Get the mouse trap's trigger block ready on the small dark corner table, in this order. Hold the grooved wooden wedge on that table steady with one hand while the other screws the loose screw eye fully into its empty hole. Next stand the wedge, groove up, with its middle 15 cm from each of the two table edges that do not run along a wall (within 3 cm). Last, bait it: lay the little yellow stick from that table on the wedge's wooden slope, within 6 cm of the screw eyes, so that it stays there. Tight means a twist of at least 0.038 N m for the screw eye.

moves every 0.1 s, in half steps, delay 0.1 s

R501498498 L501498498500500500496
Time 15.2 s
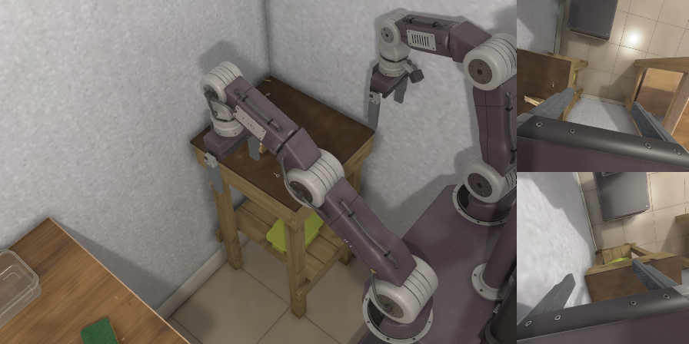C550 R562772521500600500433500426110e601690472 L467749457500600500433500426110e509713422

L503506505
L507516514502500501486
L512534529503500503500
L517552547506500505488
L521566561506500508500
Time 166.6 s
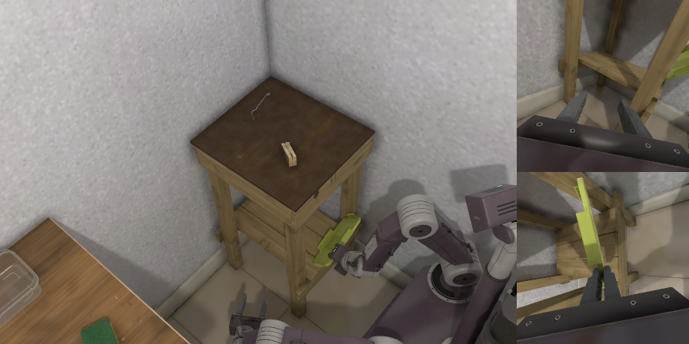C550 R529908495473577558572556459007e575798456 L462936475516531594599500483060e481859404

hold
R505502497497502500500
R508506494493508502500
R515510489486514504500
R520514486479520503500
R524518484475524505500
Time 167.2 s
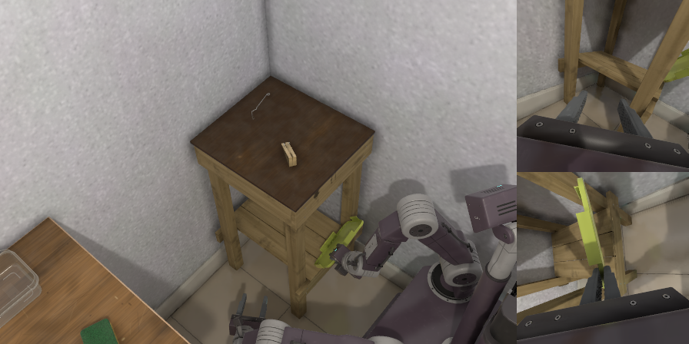C550 R531910493476581554568554450007e576798456 L462936475516531594599500483060e481859404

R524522484475524505500
R523530486478522504500
R521540489480520504500
R515556492
R508570497
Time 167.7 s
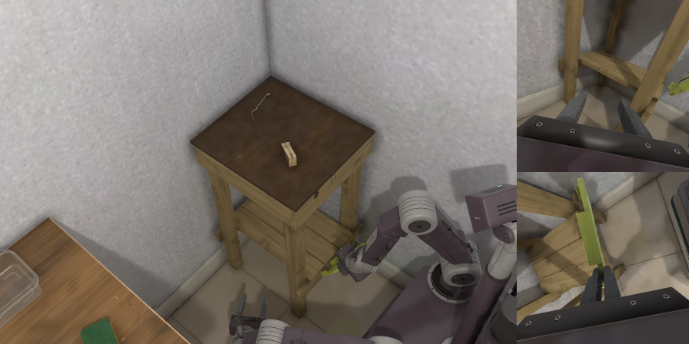C550 R536918489482589541554544428007e572800459 L462936475516531594599500483060e481859404

R503578497
R501578498499500502500
R501570498
R501560498
R500542497
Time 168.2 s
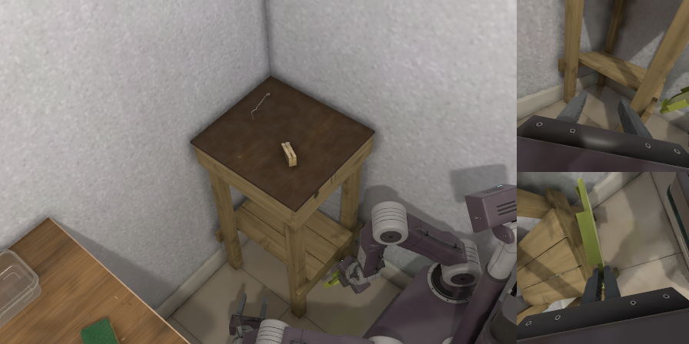C550 R537936489482589541554544428007e559812460 L462936475516531594599500483060e481859404

R500524500
R500510500
hold
hold
hold
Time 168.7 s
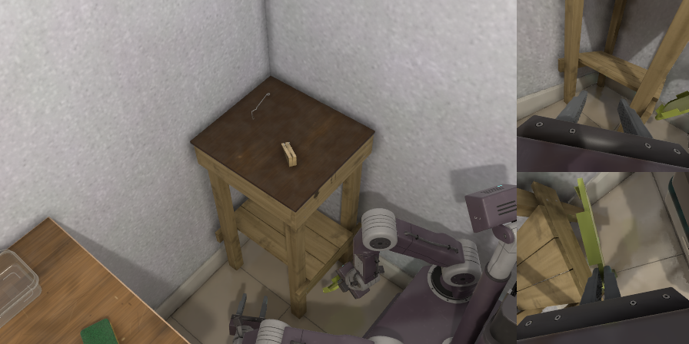C550 R537943489481589541554544428007e554818461 L462936475516531594599500483060e481859404

R502502501 L500500500
R502512501e502514501 L500512500e500516500
R502526501e503528500 L502526501e500530500
R501540498e500542500 L503540500e500544500
R500550500e493552499 L500550500e500554500
R500548500e494550500 L500548500e500552500
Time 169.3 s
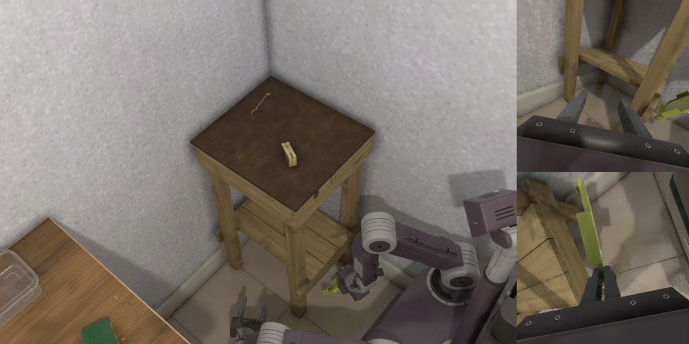C550 R537948489482590541554544428007e554824461 L462942475516531594599500483060e481865404

R502542501e500544500 L500540500e500544500
R501540498e502542501 L501538498e500542500
R501544498e500544500 L501544498e500546500
R500544500e500544500 L502544501e500546500
R502542501e500544500 L502542501e500546500
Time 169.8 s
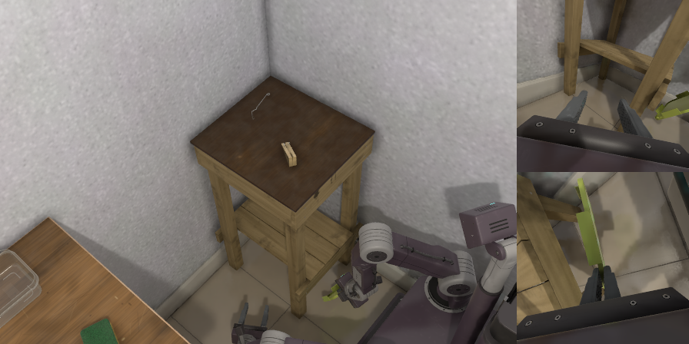C550 R537961489481589541554544428007e553836461 L462954475516530594599500483060e481877404

R502540501e500542500 L500538500e500542500
R500538500e503538500 L500536500e500540500
R500528500e508530499 L500528500e500532500
R500514500e508516499 L500514500
hold
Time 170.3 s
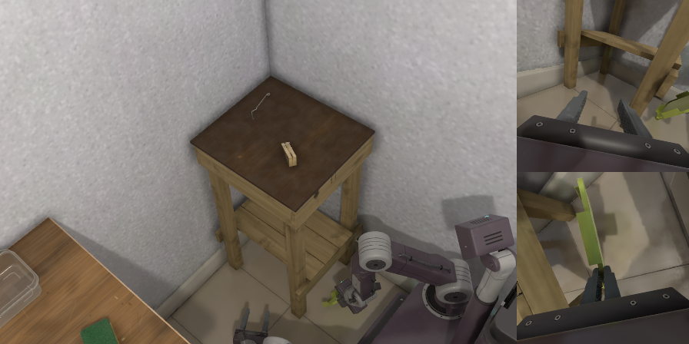C550 R537971489481589541554544428007e554847461 L462965475516530594599500483060e481888404

hold
hold
hold
hold
R495504503502500501500
R488508508504500501500
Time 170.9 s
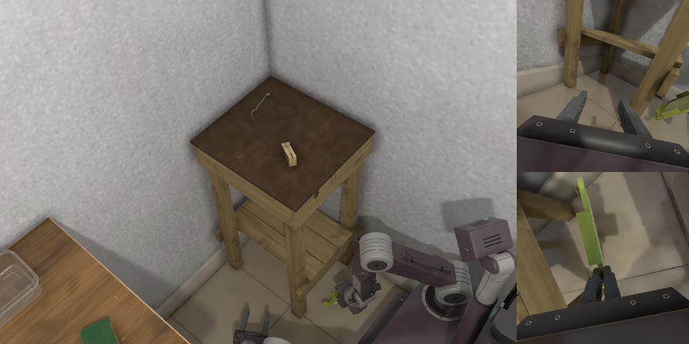C550 R537972489481589541553544428007e554848461 L462965475516531594599500483060e481888404

R476516516507502504500
R469524521510502506500
R468526525513500509500
R469524523516498512500
R472524523519498514500
